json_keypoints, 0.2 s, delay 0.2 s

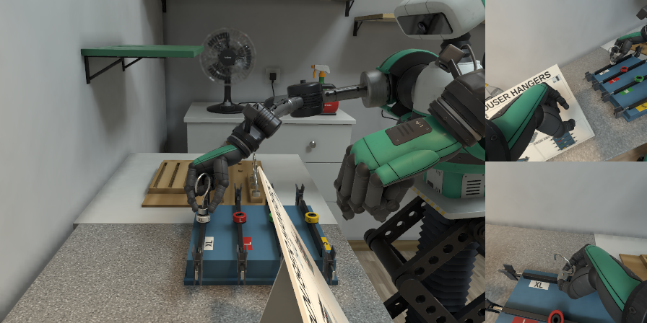R 594 187 96, 9 56 -82, 99 -16 0, 8, tips 16 31 124, 15 62 125, 7 45 63, -10 43 56, -22 42 51. L 380 477 217, 4 -25 -97, -100 1 -4, 12, tips 15 -28 124, 15 -66 125, 7 -43 74, -10 -41 66, -21 -40 59. Base. Camera 553 926 421, -4 -95 -30, -100 4 2
{"right": {"points": [583.5, 119.4, 194.2, 580.7, 189.1, 95.6, 608.1, 184.7, 95.6], "thumb": [15.6, 30.6, 123.7], "index": [15.4, 61.6, 124.7], "middle": [6.5, 45.0, 62.6], "ring": [-10.5, 42.6, 55.6], "little": [-22.1, 41.8, 50.5]}, "left": {"points": [375.6, 508.0, 333.0, 364.3, 477.6, 216.3, 396.5, 477.2, 217.8], "thumb": [15.0, -27.6, 124.5], "index": [15.2, -66.4, 125.2], "middle": [6.5, -43.4, 73.8], "ring": [-9.7, -40.7, 66.2], "little": [-20.9, -39.5, 59.1]}, "base": [0.0, 0.0, 0.000]}

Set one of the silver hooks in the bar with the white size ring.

{"right": {"points": [583.3, 119.5, 196.8, 578.2, 189.5, 98.1, 610.2, 184.4, 98.2], "thumb": [15.5, 27.9, 124.0], "index": [15.4, 64.5, 125.0], "ring": [-10.7, 42.8, 55.3], "little": [-21.4, 40.9, 51.1]}, "left": {"points": [376.0, 508.0, 333.0, 364.5, 477.6, 216.3, 397.0, 477.2, 217.8], "thumb": [15.1, -26.7, 124.5], "index": [15.1, -67.2, 125.2], "middle": [6.4, -43.6, 73.8], "ring": [-9.7, -40.7, 65.8], "little": [-21.5, -39.5, 58.4]}, "base": [0.0, 0.1, 0.000]}
